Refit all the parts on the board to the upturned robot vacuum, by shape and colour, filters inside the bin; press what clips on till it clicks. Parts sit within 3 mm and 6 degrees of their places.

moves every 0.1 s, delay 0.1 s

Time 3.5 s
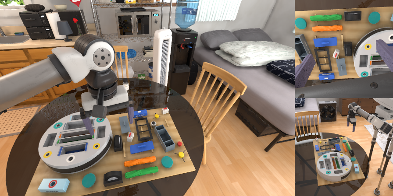C538 R472586324499600500407499463110e411548261

R503507500500495500460
R506513500500492500460
R508518500500489500500
R511522500500486500500
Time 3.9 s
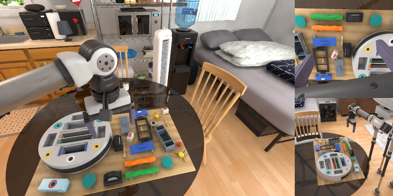C538 R474591324499600499412499453099e412547261

R512525500500484500460e499505508
R513527500500483499460e497513513
R512528500500482499466e498512513
R512528500500482500500e497516516
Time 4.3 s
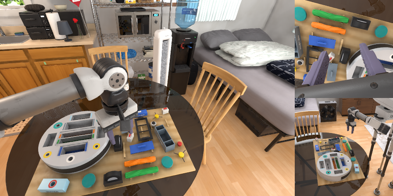C538 R480604324500600499428499431036e411550266

R513527500500483500500e498516517
R513527500500483500500e500509514
R512527500500483500500
R512527500500483500500
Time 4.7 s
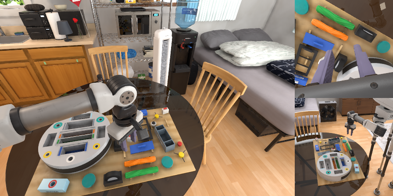C538 R484613324499600499444499417036e411553272

R513527500500483499500
R513528500500483499500
R512528500501483500500
R512527500501483500500
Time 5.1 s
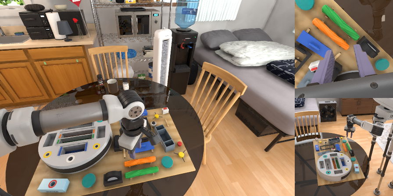C538 R490627324500600500469500405036e413554278

R512527500500482500500
R513527500500482500500
R512528500500483500500
R512528500500483500500
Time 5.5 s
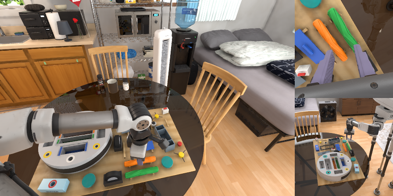C538 R495637324500600500491500400036e416555286

R512528500500483500500
R512526500500484500500
R510523500500486500500
R507518500501490500500
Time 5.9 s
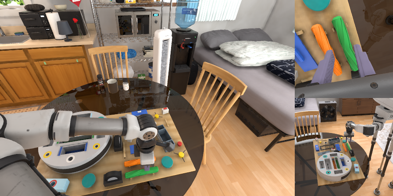C538 R500648324500600500515500401036e420559295

R505513500501493500500
R503507499
hold
hold
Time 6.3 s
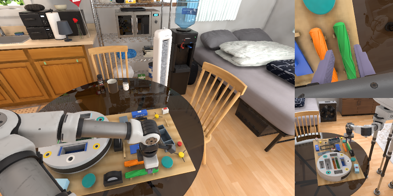C538 R501651324500600500520500402036e421561297

hold
R500512501
R501524501
R501526500
R501520500
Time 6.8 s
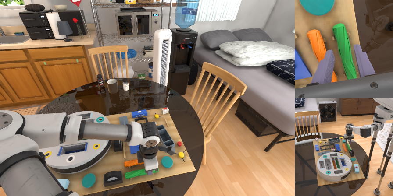C538 R501657324500600500519500402036e421565300

R500511500
hold
hold
R500500500500500500464
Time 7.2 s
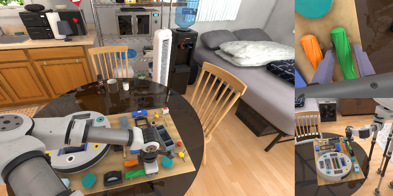C538 R501661324500600500519500402036e422567301

hold
hold
hold
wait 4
R499489500
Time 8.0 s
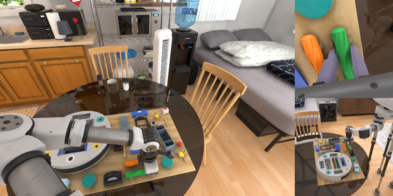C538 R501661324500600500519500402024e422567301

R497478501
R491466504
R484460507
R472459512
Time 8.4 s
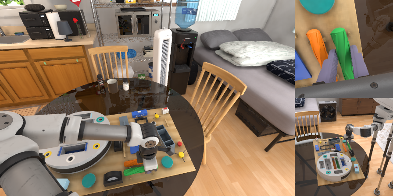C538 R499651325500600500519500402024e419559294

R461464516
R452473520
R448482521
R446489522
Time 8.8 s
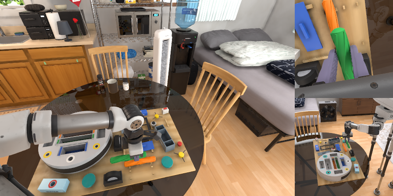C538 R482638332500600500519500402024e413554277

R445494523
R445498523
R444501523
R444503523
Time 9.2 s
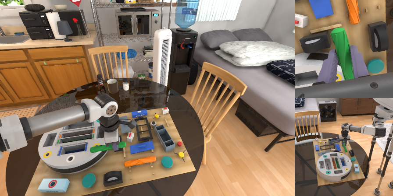C538 R460635341500600500519500402024e409557268

R445505523
R445507523
R446508522
R449509520
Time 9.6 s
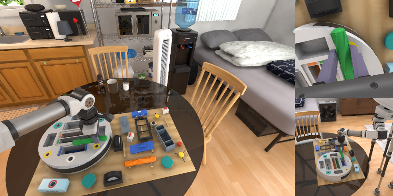C538 R437638350501600500519499402024e408562267

R455509519
R466509515
R478508510
R490505505
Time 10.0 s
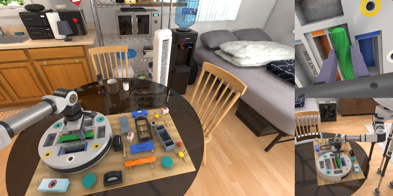C538 R420641357500600499519499402024e407566270

R497502502
hold
hold
R501502499
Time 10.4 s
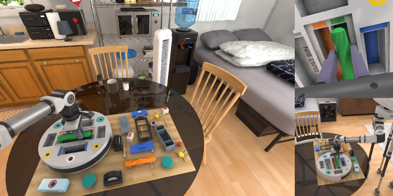C538 R418642358500600500519500402024e407567270

R501504499
R501507499
R501508500
R501508500
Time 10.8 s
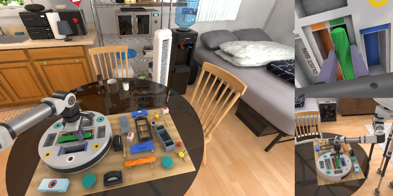C538 R419645358500600500519500402024e407568270

R500507500
hold
hold
hold
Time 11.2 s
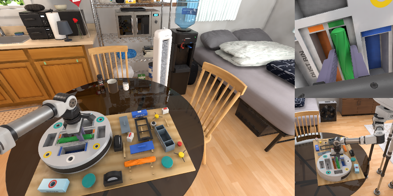C538 R419647358500600500519500402024e407569271

R500500500500500500510
R500500500500500500506
hold
hold
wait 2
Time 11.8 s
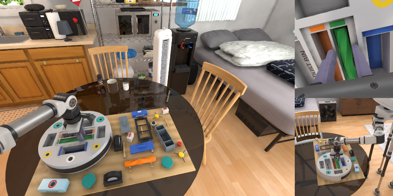C538 R419647358500600500519500402030e407569271

hold
hold
hold
hold
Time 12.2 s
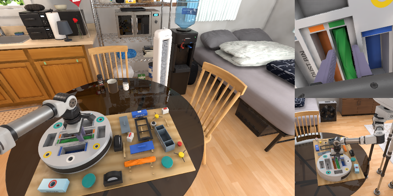C538 R419647358500600500519500402030e407569271

hold
R502490499
R506481498
R518477494
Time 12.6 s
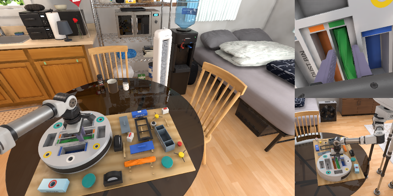C538 R420643357500600500519500402030e407567270

R531482491500500500506
R544489489
R553495487
R557501485
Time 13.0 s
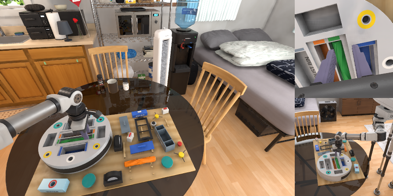C538 R433638354500600500520500402036e408562269

R558504484
R557507485
R557508485
R557510484
